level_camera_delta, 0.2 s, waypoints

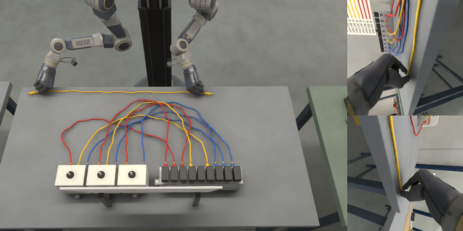R -635 1190 774, -70 68 -20, 24 -4 -97, 0, tips 14 38 125, 16 54 126, 6 44 67, -9 40 59, -21 40 53. L 138 1189 768, 71 68 -20, 23 4 97, 0, tips 15 -39 123, 17 -56 125, 6 -45 63, -10 -43 56, -22 -42 51. Base. Camera 1202, 0 88 47, 100 0 0

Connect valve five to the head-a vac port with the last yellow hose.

R500497499500500500501t504528488i506472487m500500497r500501498l500501499 L500498500500500500500t503479492i504522490m500500500r500500500l501501501 B500500500
